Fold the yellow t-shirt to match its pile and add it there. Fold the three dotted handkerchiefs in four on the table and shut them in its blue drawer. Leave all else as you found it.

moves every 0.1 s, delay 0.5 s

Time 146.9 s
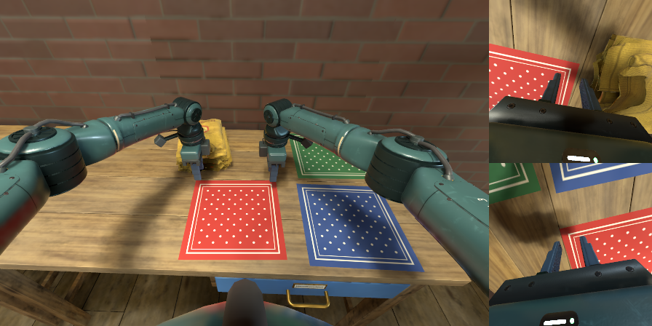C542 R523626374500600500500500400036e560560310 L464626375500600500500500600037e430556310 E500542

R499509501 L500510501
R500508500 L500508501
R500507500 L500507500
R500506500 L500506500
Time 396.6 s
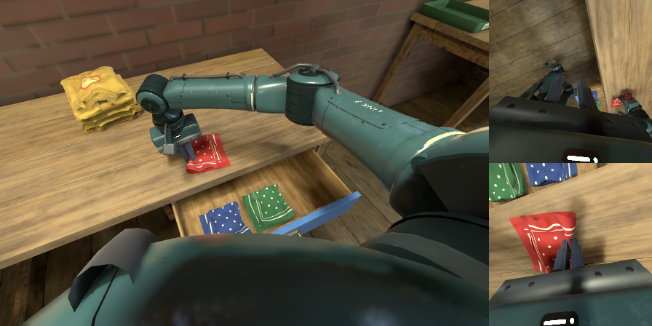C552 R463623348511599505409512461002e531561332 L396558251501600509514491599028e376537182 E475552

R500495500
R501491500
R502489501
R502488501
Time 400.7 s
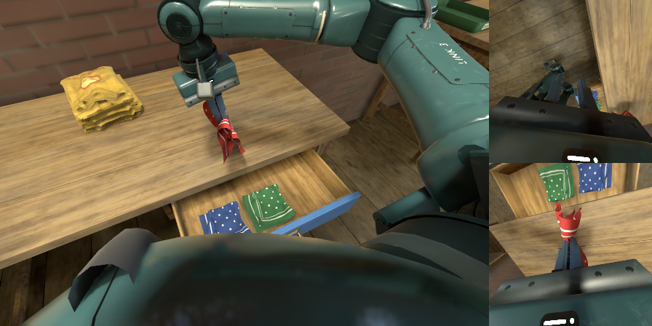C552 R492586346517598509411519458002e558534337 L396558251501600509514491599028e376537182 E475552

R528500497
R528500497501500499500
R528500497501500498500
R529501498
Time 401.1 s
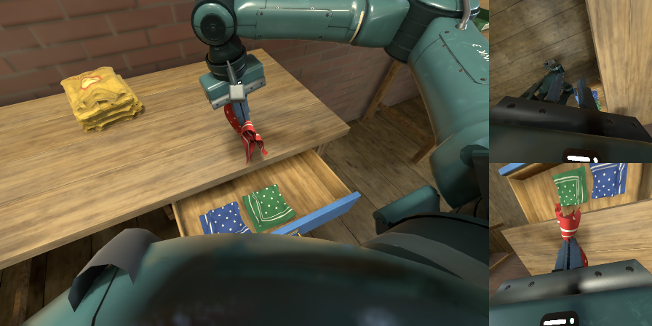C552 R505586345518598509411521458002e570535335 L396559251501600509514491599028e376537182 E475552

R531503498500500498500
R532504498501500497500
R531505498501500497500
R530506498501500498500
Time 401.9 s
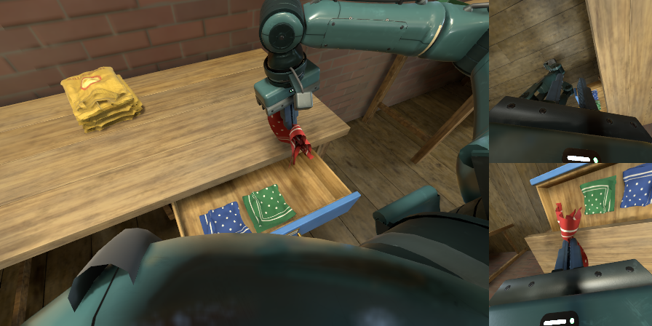C552 R530587343523597512413526459002e593537326 L396559251501600509514491599028e376537181 E475552

R513510500501501498500
R510511500501500497500
R508513501501500497500
R508516501501500498500
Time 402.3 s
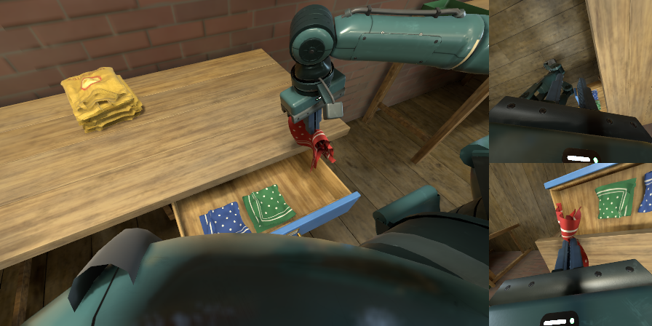C552 R543591342527595513414530459002e601538319 L396559251501600509514491599028e376537181 E475552

R508519501501500498500
R507520500502500497500
R505522500502500497500
R504524500501500498500
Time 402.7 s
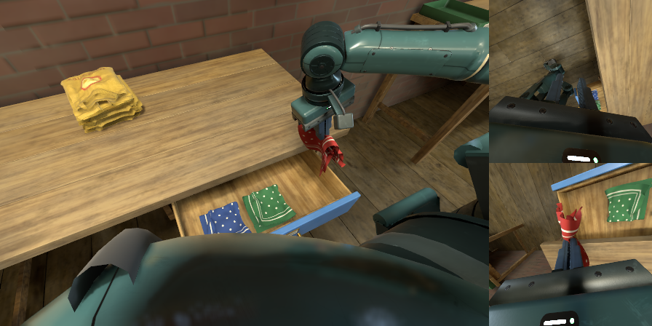C552 R547595343530594514415533460002e604539317 L396559251501600509514491599028e376537181 E475552

R503525501501500498500
R502524500501499498500
R501515500
hold
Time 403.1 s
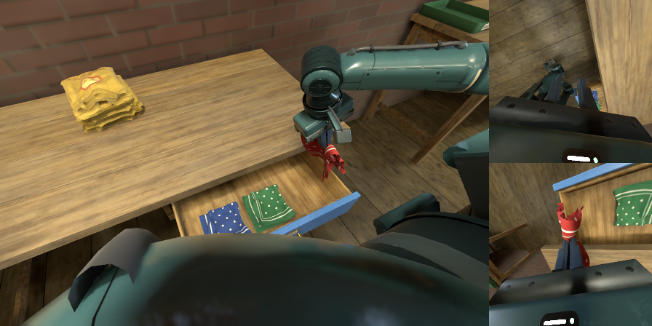C552 R551605343534593516416538461002e604542317 L396559251501600509514491599028e376537181 E475552

hold
hold
hold
hold
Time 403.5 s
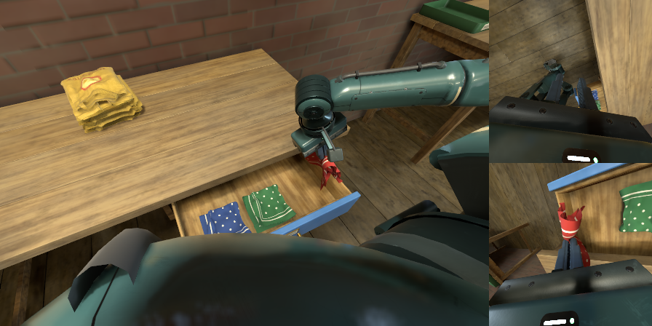C552 R552614343536592517417540461002e603545318 L396559251501600509514491599028e376537181 E475552

hold
hold
hold
hold
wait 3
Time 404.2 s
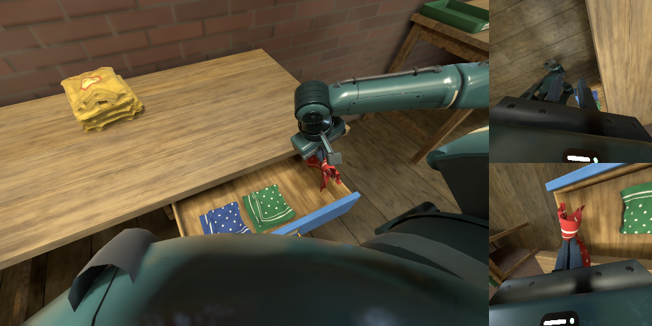C552 R552615343536592517417540461002e603545318 L396559251501600509514491599028e376537181 E475552

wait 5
R505505503502500497500
R510510506503500494500
R510511506503500493500
R509510505503500494500e493502505
R507510504503500494500e493501506
R505510503503500494500
R504509502503500494500
R502509501503500494500
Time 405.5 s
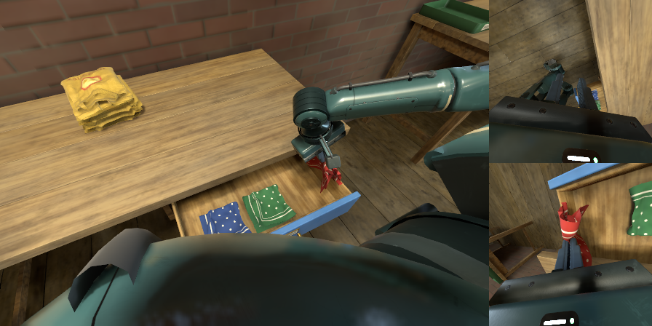C552 R555618345542588520420547463002e601546319 L396559251501600509514491599028e376537181 E475552

R500509500502500495500
R499509499501500497500
R498509499501500498500
R496508498501500498500
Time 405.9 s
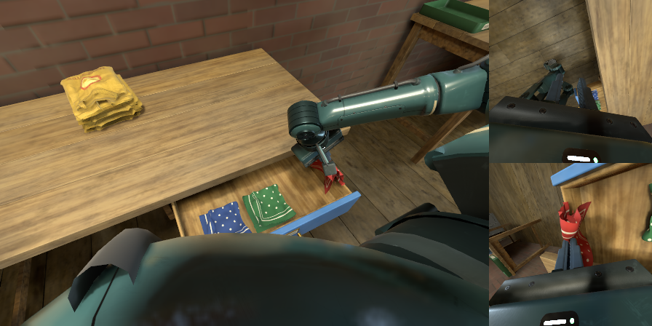C552 R557622346550583524425556465002e598547322 L396558251501600509514491599028e376537182 E475552

R494507497
R492506497501500499500
R491505496501500498500
R490505495
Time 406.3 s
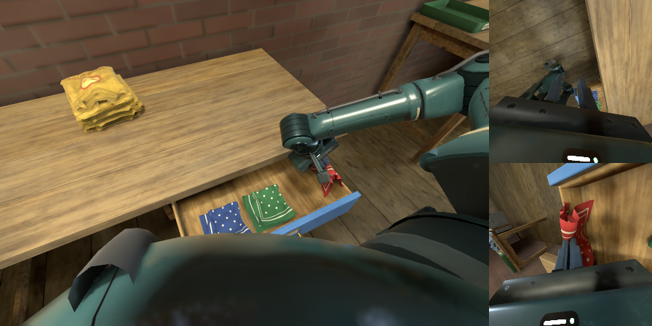C552 R557626346555580526428561466002e594550324 L396558251501600509514491599028e376537182 E475552

R489505495501500499500
R489505495501500499500
R489507495
R490508495499500501500
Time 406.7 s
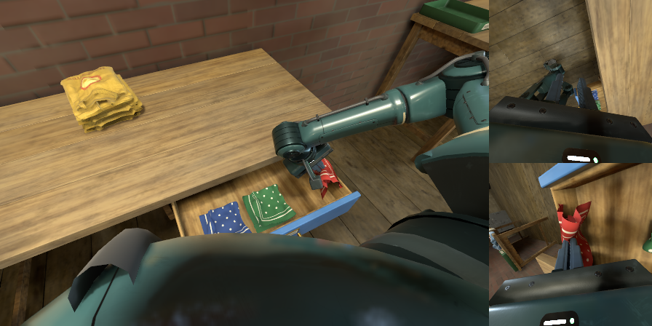C552 R553629344557578527430563467002e590553326 L396558251501600509514491599028e376537182 E475552

R490509496
R490510496499500501500
R490510495499500501500
R491509496500500502500
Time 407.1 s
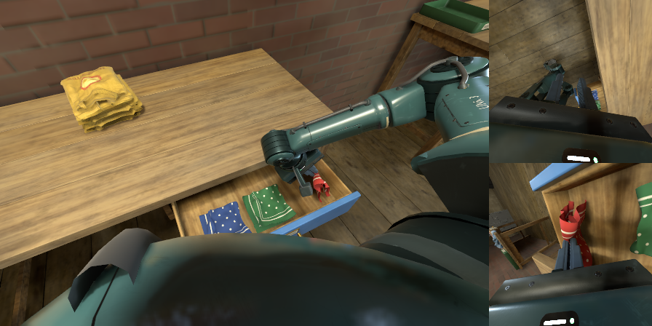C552 R548632342558577528430564468002e584556328 L396558251501600509514491599028e376537182 E475552

R495505498
R499502499
hold
hold
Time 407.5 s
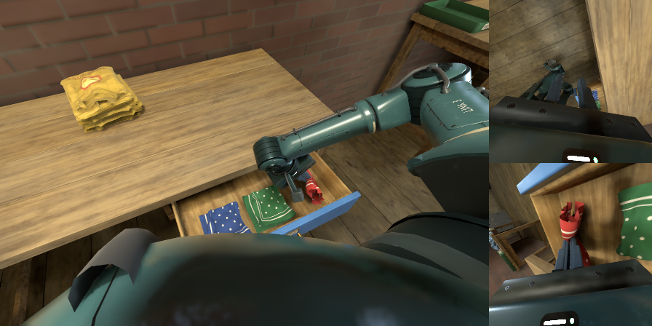C552 R544636340556578526429562467002e580559330 L396558251501600509514491599028e376537182 E475552

hold
hold
hold
hold
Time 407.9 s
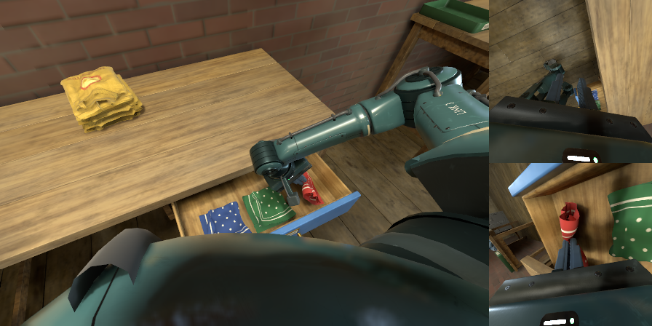C552 R543637340555579527428561467002e579560330 L396558251501600509514491599028e376537182 E475552

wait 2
R496504499499500501500
R493508498498500503500e496501501
R492509498498500503500e495502501
R493509498499500503500e497502501
R494509498499500504500
R495508499498500504500
R497508500498500503500
R498508499499500502500
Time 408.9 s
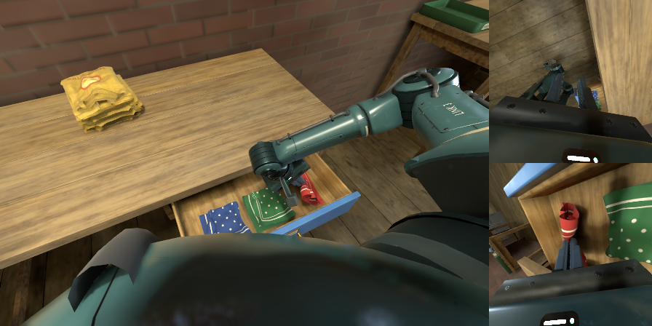C552 R541640339553581525427559466002e578561330 L396559251501600509514491599028e376537181 E475552

R499507500499500502500
R498507500499500502500
R499507500499500502500
R499507500
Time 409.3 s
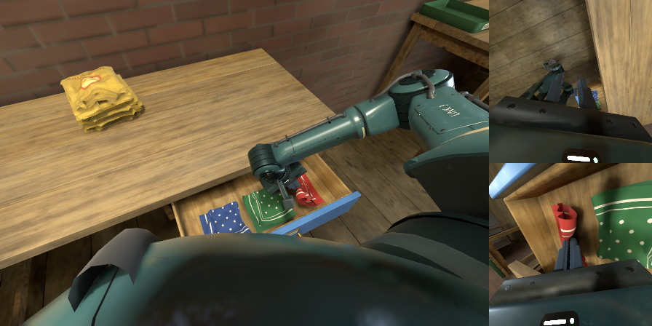C552 R538643339549584523424554465002e578562330 L396558251501600509514491599028e376537182 E475552

R499507500499500502500
R499506500499500502500
hold
hold
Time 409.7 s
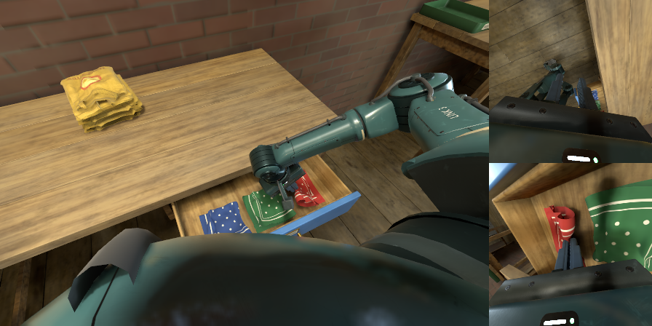C552 R538647339546586522422551464002e578563329 L396558251501600509514491599028e376537182 E475552

R500500500
hold
hold
hold
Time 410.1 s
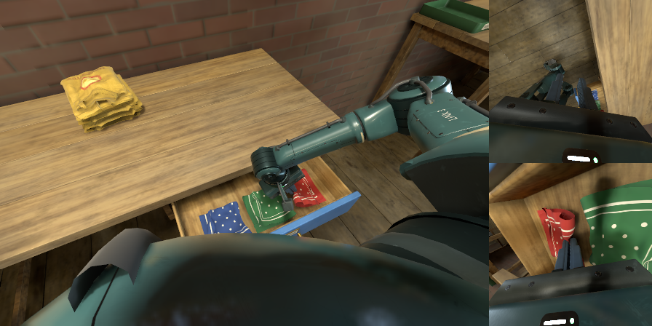C552 R537649339544587521421549463002e578564329 L396558251501600509514491599028e376537182 E475552

R501500500500500501510
R501499501500500501515
R501499501
R501499500500500500515
R501499500
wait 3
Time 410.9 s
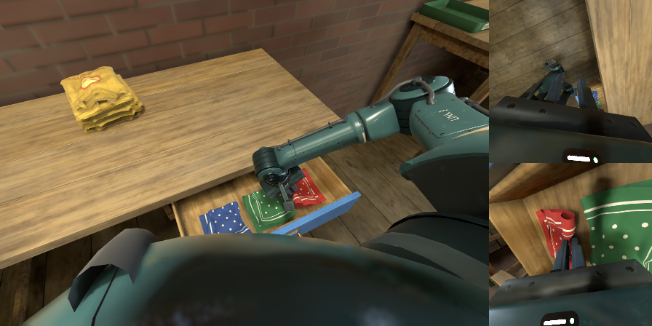C552 R538649339543588521420548463017e579563329 L396558251501600509514491599028e376537182 E475552

R498498499
R495495498
R492492497
R491490496500500500503
R492488496
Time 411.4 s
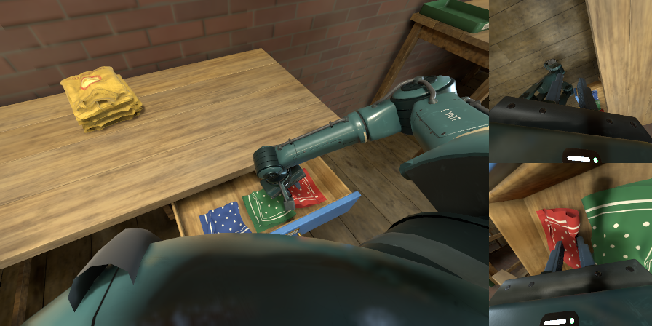C552 R538649339543588521420548463026e579563329 L396558251501600509514491599028e376537182 E475552

R494488497
R497487498499500503500
R500486499497500505500
R502485499497500506500
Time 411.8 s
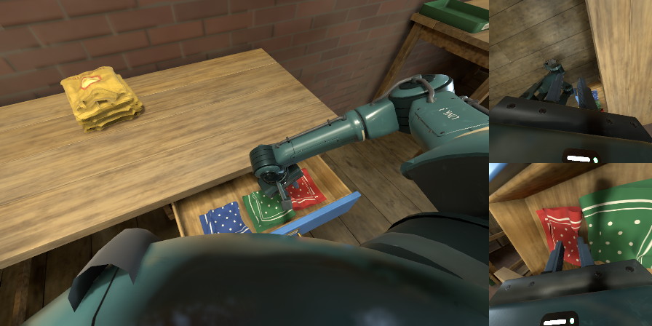C552 R535646338543588521420548463029e578563329 L396558251501600509514491599028e376537182 E475552

R502485498497500507500
R502483497496500507500
R503482497496500507500e520485493
R504481497497500507500e520484492
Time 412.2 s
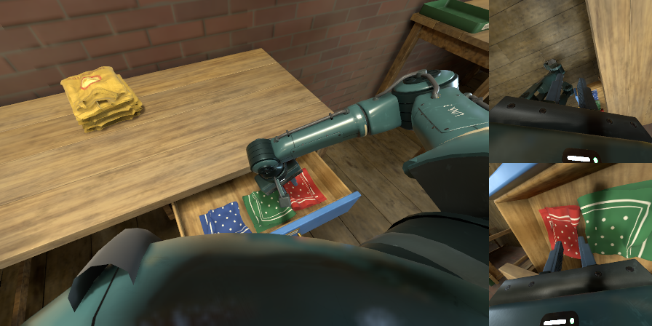C552 R534639336539590518418543462029e580560329 L396558251501600509514491599028e376537182 E475552

R506480496497500507500
R507479496497500507500
R507479497497500506500
R504487499498500504500
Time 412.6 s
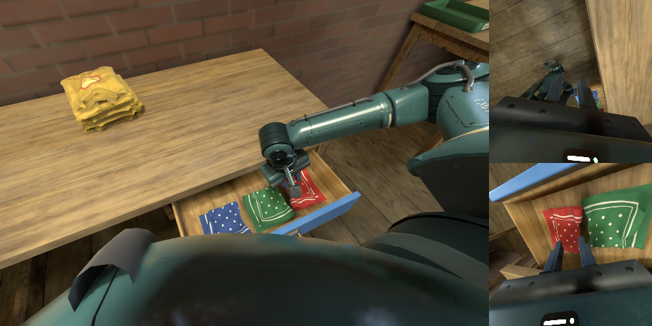C552 R535632335530594514414533460029e589555326 L396558251501600509514491599028e376537182 E475552

hold
R500500500
hold
hold
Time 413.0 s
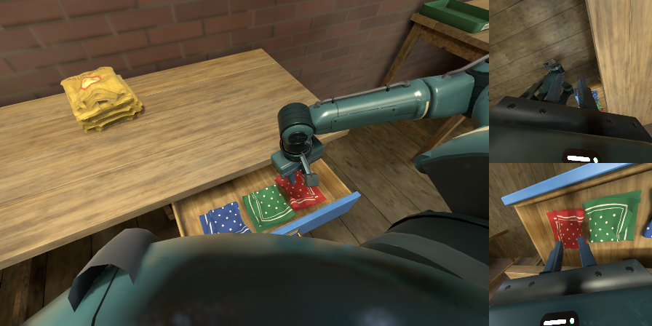C552 R538622334519598510411521459029e599549321 L396559251501600509514491599028e376537182 E475552

B491500500
B477500500
B462500500
B452500500
B448500500
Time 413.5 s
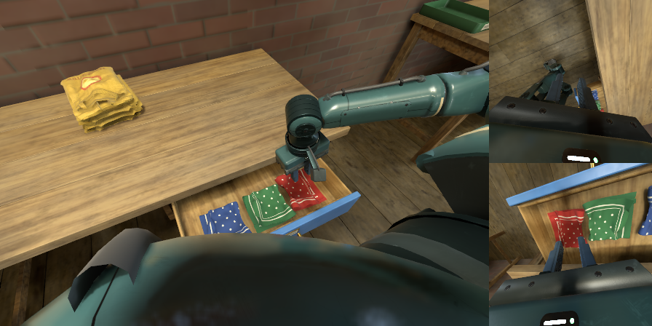C552 R538622334518598509411521458029e600548320 L396559251501600509514491599028e376537181 E475552

B451500500
B460500500
B474500500
B489500500
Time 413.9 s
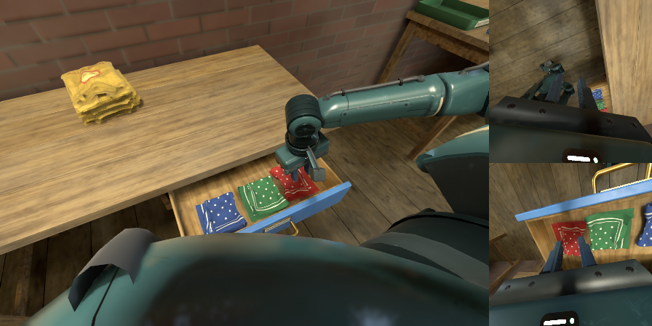C552 R538622334518598509411521458029e600548320 L396559251501600509514491599028e376537182 E475552

hold
hold
hold
hold
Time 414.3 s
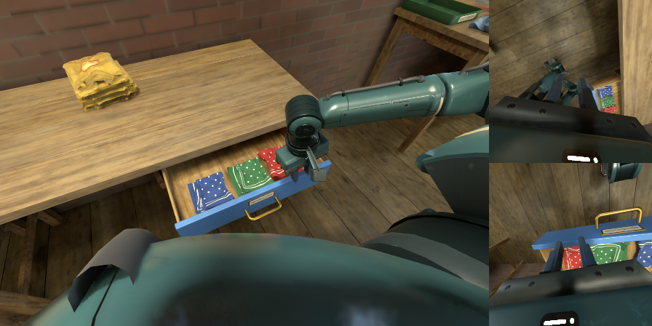C552 R538622334518598510411521458029e599548321 L396558251501600509514491599028e376537182 E475552

hold
hold
R499505499503500503494
R499511498506499506489
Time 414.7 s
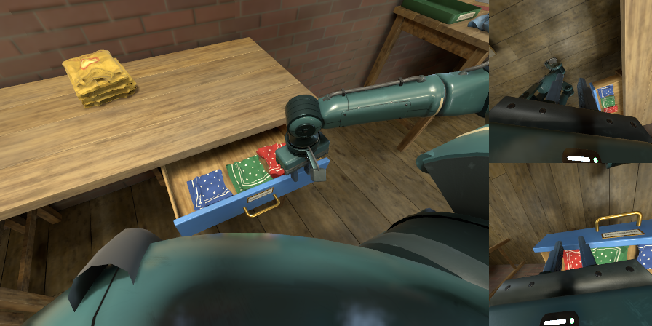C552 R538622334518598509411521458029e600548320 L396559251501600509514491599028e376537181 E475552

R499513498507499508500
R498513499507499508495
R499513499506499507500
R499512499506499507496
R498512499507499508500
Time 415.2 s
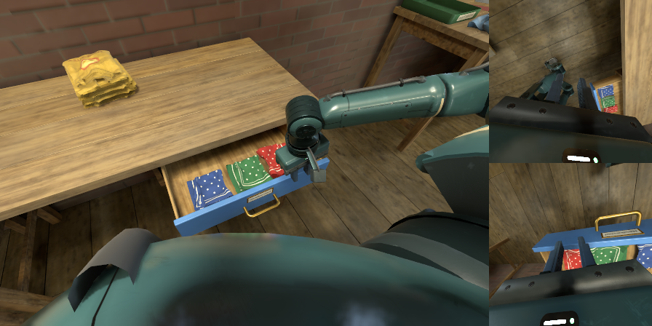C552 R538624333514598514411519459018e602549318 L396559251501600509514491599028e376537181 E475552

R498513499507499508500
R497513499507499507500
R496513500506499507500
R496513501506499507500
